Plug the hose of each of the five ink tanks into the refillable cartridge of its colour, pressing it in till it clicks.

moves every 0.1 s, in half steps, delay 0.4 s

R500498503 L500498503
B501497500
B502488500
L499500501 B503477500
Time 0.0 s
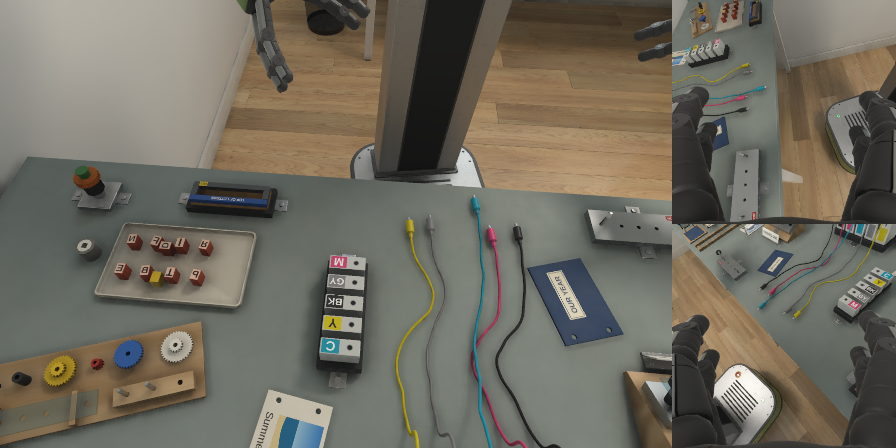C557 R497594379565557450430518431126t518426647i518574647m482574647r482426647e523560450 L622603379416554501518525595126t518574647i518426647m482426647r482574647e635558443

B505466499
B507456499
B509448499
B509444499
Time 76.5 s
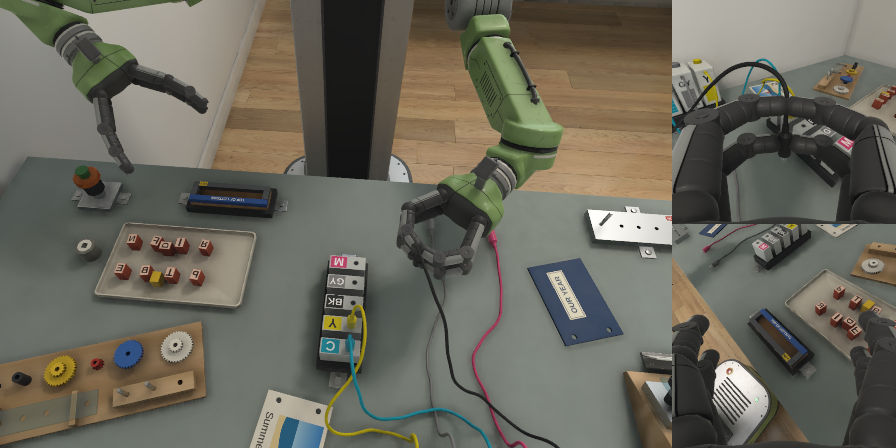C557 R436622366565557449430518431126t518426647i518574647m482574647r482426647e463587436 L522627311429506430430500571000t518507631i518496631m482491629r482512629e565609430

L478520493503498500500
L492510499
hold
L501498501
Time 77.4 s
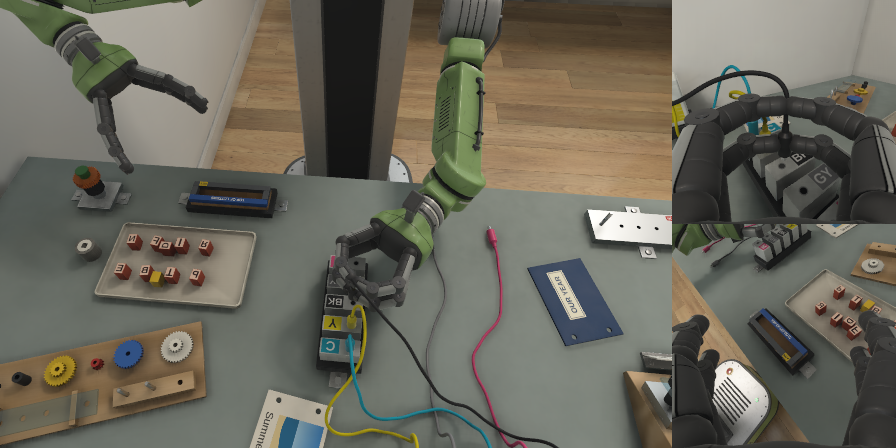C557 R436622366565557449430518431126t518426647i518574647m482574647r482426647e463587436 L507634305433498426426500567000t518507631i518496631m482491629r482512629e561611423

L503506497
L501508499
L501510501
L501512504
L501512501
L501514501
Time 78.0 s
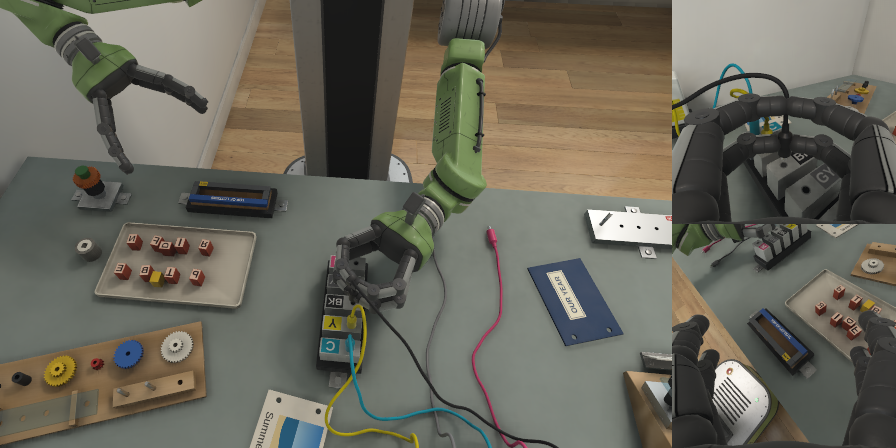C557 R436622366565557449430518431126t518426647i518574647m482574647r482426647e463587436 L507635304433498426426501567000t518507631i518496631m482491629r482512629e561611422

L503520503
L501528504
L501536504
L502546506
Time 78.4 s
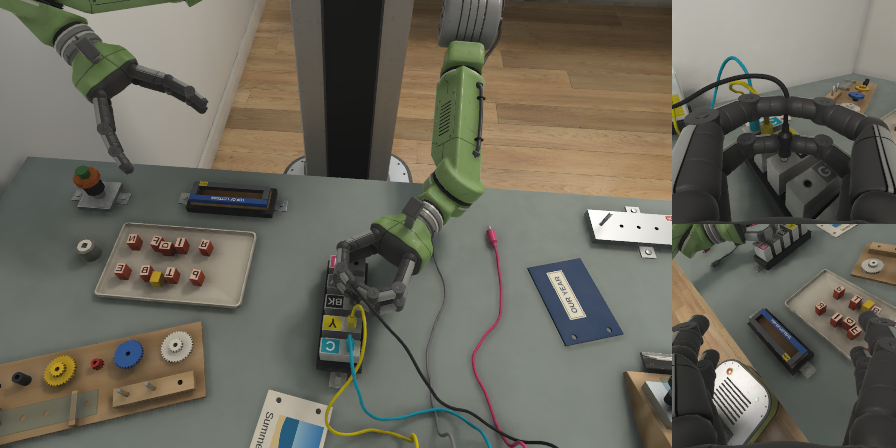C557 R436621366565557449430518431126t518426647i518574647m482574647r482426647e463587436 L507637304433498426426501567000t518507631i518496631m482491629r482512629e561611421

L502544506
L502550506
hold
L502536506
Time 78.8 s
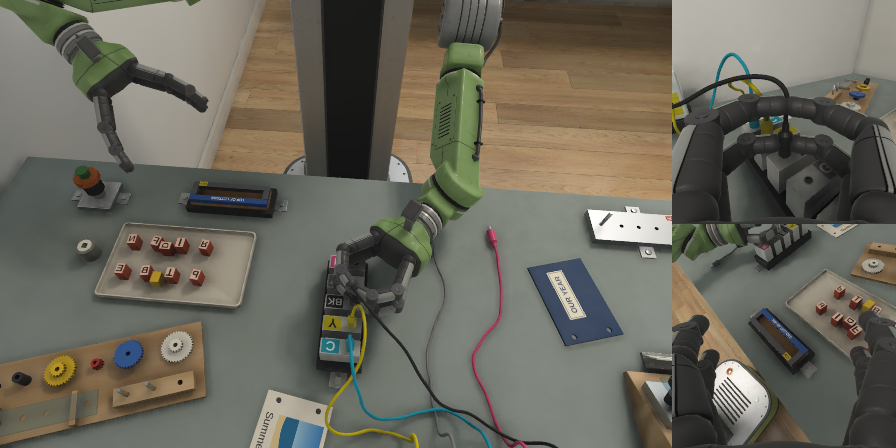C557 R436621367565557449430518431126t518426647i518574647m482574647r482426647e463587436 L507639304433497426426501567000t518507631i518496631m482491629r482512629e561611420

L501520504
L501506501
L501496501
L501496501
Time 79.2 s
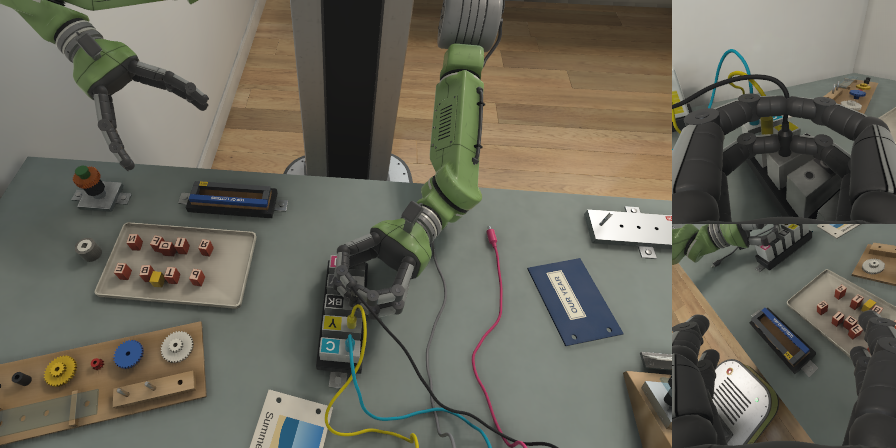C557 R436621367565557449430518431126t518426647i518574647m482574647r482426647e463587436 L507639304433497426426501567000t518507631i518496631m482491629r482512629e561611419

L501496501
L501498501
L501500501
hold
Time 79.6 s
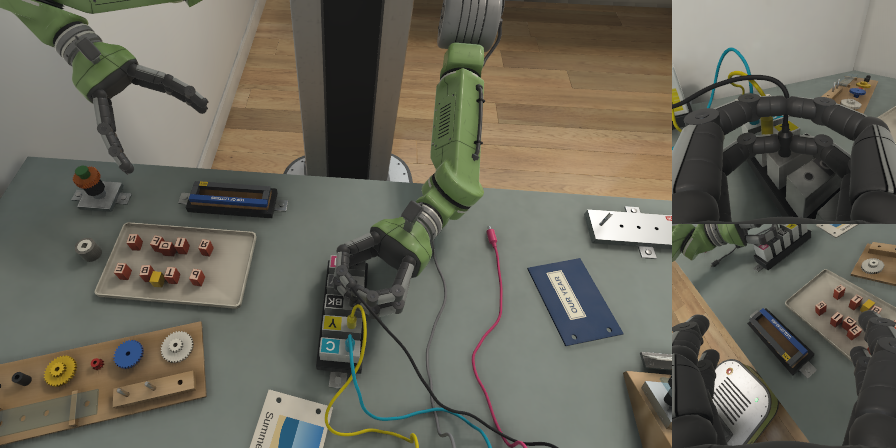C557 R436622366565557449430518431126t518426647i518574647m482574647r482426647e462587436 L507639304433499426426500567000t518507631i518496631m482491629r482512629e561611422

hold
L501504501t500481484i500528474m500526479r500473480
L501506501t500495493i500511489m500511492r500487492
L501504501t500511499i500487498m500491500r500506500
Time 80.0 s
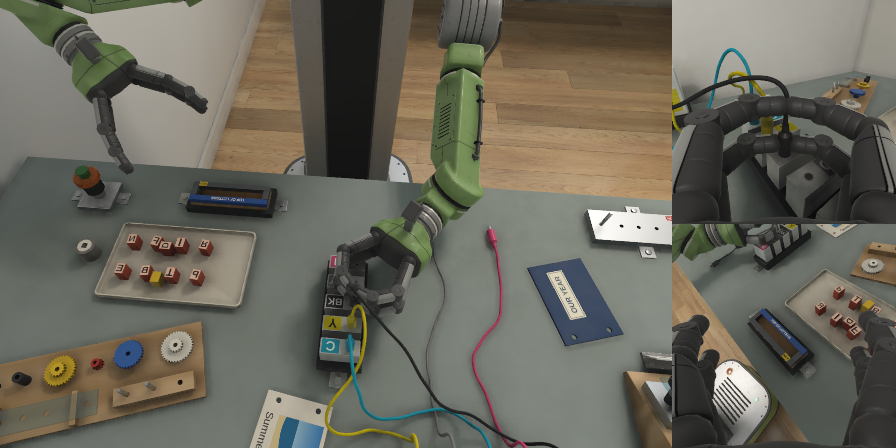C557 R436622366565557449430518431126t518426647i518574647m482574647r482426647e462587436 L507639304433498426426500567000t518507631i518496631m482491629r482512629e561611421

L501502501t500518502i500479500m500484502r500514502
L501500501t500519502i500476501m500482502r500516502
L504496504t500512501i500484502
L509492510t500503499i500494500m500495500r500504500
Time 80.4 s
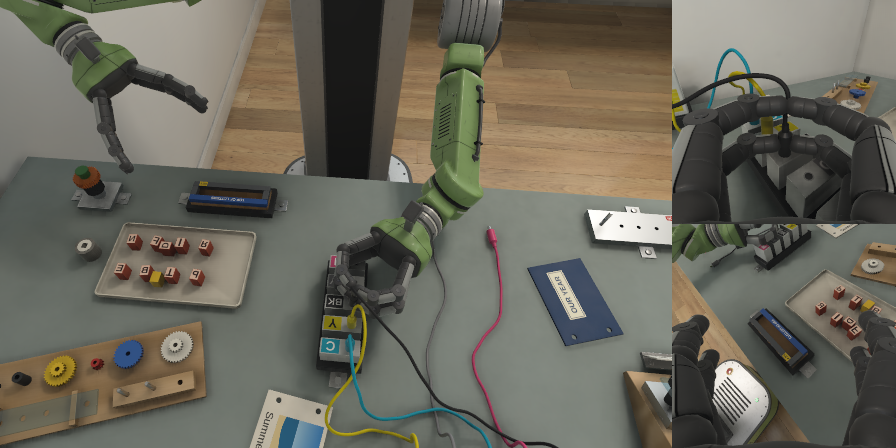C557 R436621366565557449430518431126t518426647i518574647m482574647r482426647e463587436 L507639304433498426426500567000t518510629i518494629m482489629r482513629e561611421

L515488516499500501500t500499500
L525484528500502503500t500499500i500501500m500501500
L536480540504506504500r500499500
L551480551515514502500
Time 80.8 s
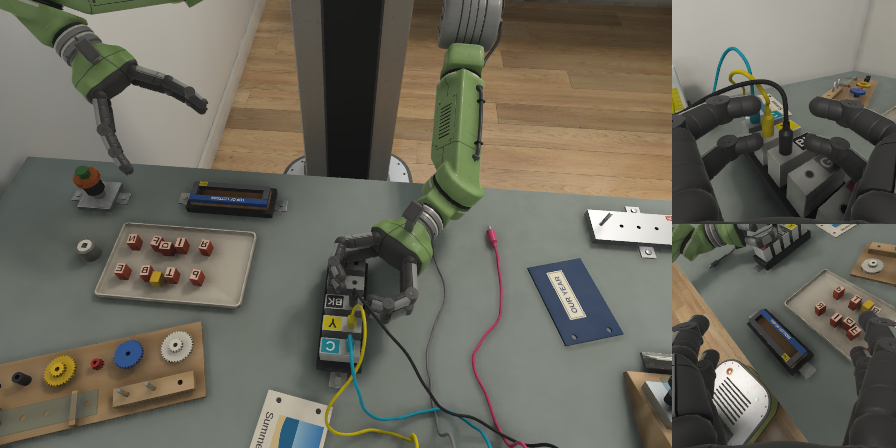C557 R436622366565557449430518431126t518426647i518574647m482574647r482426647e463587436 L508639305433499426426500567038t518527631i518473630m482473631r482527631e561611423

L559480560527520500500
L556486557539518495500
L548494548545514490500
L540498539548508484500
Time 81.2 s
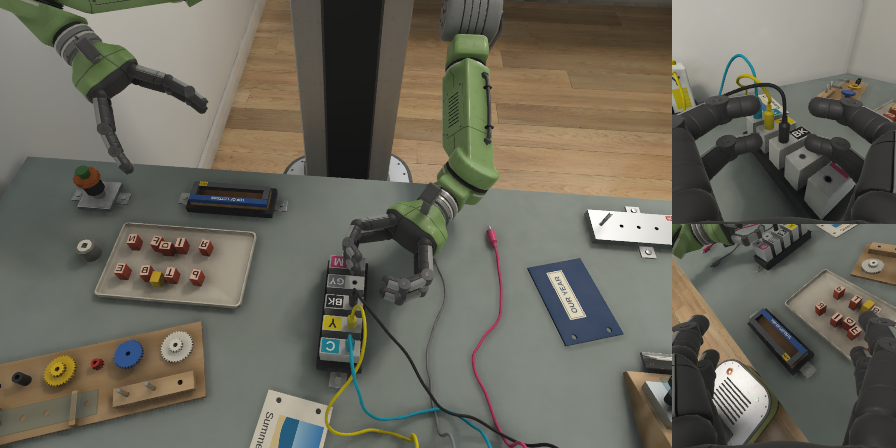C557 R436622366565557449430518431126t518426647i518574647m482574647r482426647e463587436 L515635313429501429429495571036t518526631i518474630m482474630r482526630e564612431

L535500533547504480500
L529502530547498477500
L527504527545494476500
L525504526544490474500
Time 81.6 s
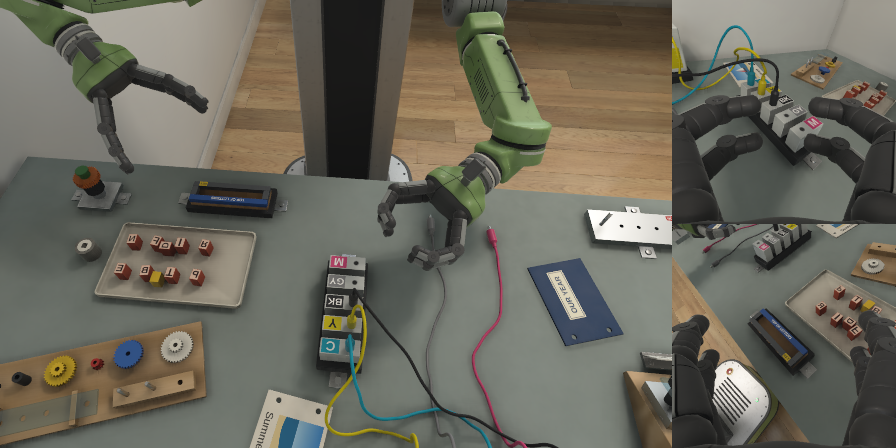C557 R436622366565557449430518431126t518426647i518574647m482574647r482426647e462587436 L526634324424526441435477573036t518526631i518474630m482474630r482526630e565608437

L524506524541488474500
L520508522540484473500
L517510522539482471500
L517510519536480471500
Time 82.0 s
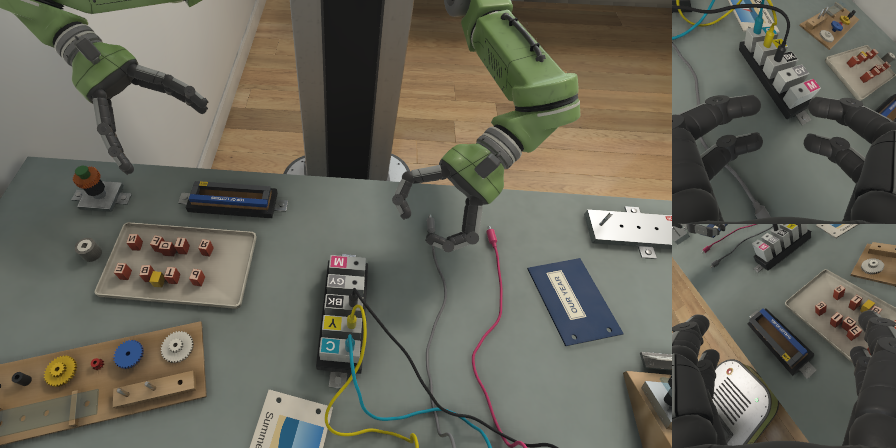C557 R436622366565557449430518431126t518426647i518574647m482574647r482426647e462587436 L532636330433557452428466560036t518526631i518474630m482474630r482526630e565603437

L516512518536478471500
L515514516533476471500
L515518516530476468500
L513522515532476466500
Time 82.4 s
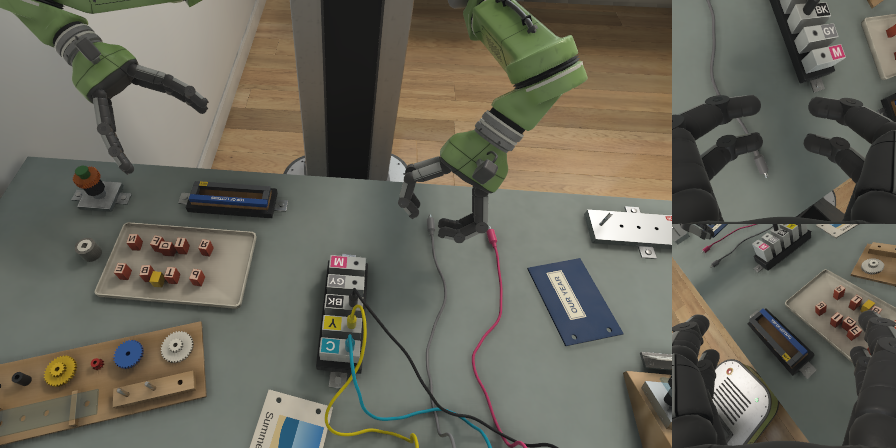C557 R436622366565557449430518431126t518426647i518574647m482574647r482426647e463587436 L537639335454581464414468540036t518526631i518474630m482474630r482526630e565598434

L510526515530478468500
L506528510527484470500
L505528506524488476500
L504524504519492486500
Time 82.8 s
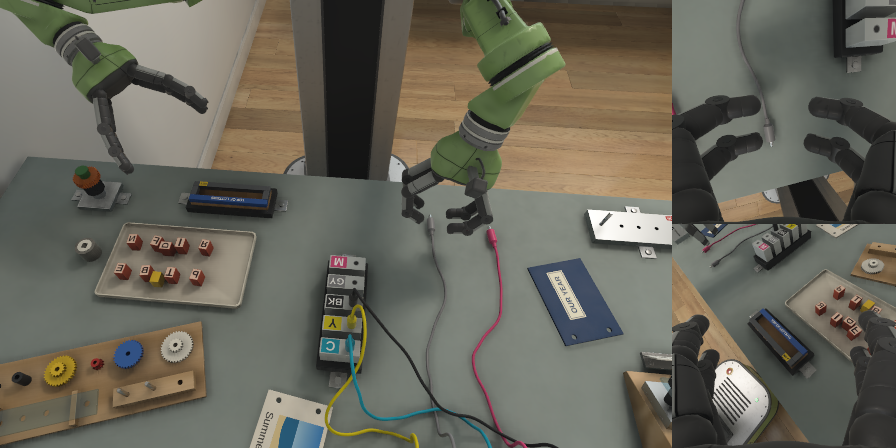C557 R436622366565557449430518431126t518426647i518574647m482574647r482426647e463587436 L541644339480596480403483517036t518526631i518474630m482474630r482526630e563594427

L503518503515498492500
L501510501
hold
hold
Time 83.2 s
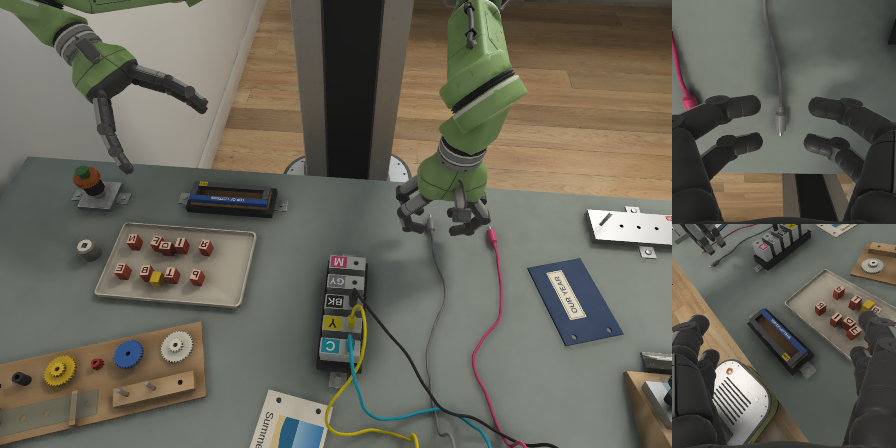C557 R436622366565557449430518431126t518426647i518574647m482574647r482426647e463587436 L543650341498600497400499506036t518526631i518474630m482474630r482526630e559591418

hold
L501508504500498500500t500495500i500505500m500505500r500495500
L501520504
L501526504499500499500m500505500
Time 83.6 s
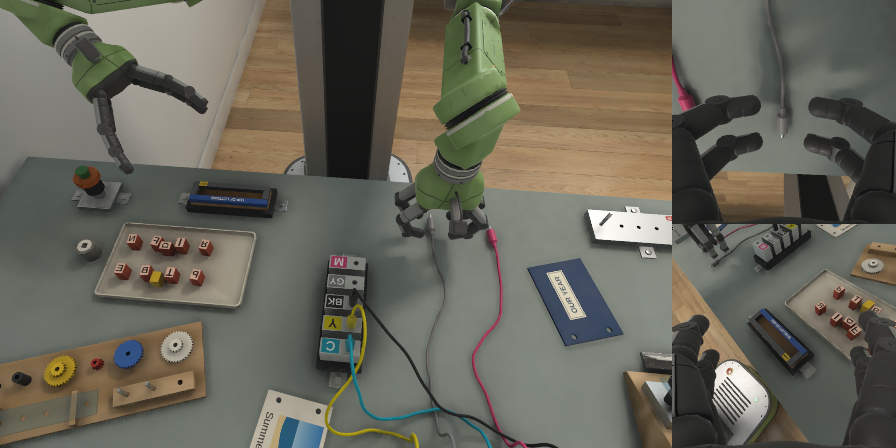C557 R436622366565557449430518431126t518426647i518574647m482574647r482426647e463587436 L543651341500600500400500506036t518526631i518474630m482474630r482526630e559590416

L503526503t500497500i500505500m500505500r500495500
L503522503i500505500m500505500r500495500
L503520503t500498500i500505500m500505500
L501512501t500497500i500505500m500505500r500495500
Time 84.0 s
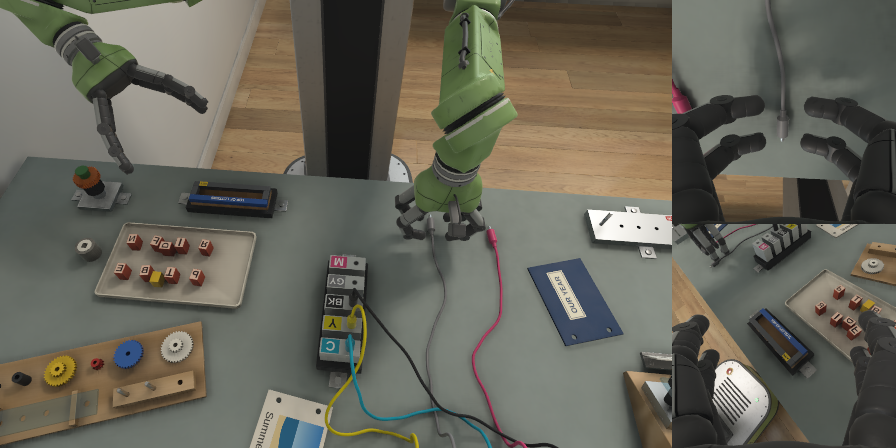C557 R436622366565557449430518431126t518426647i518574647m482574647r482426647e463587436 L543655341500600500400500505028t518522631i518478630m482478630r482522630e559592416

L500508503t500496499i500505500m500505500r500495500
Li500505500m500505500
Lt500496500i500505500m500505500r500495500
Lt500496500i500505500m500505500r500495500
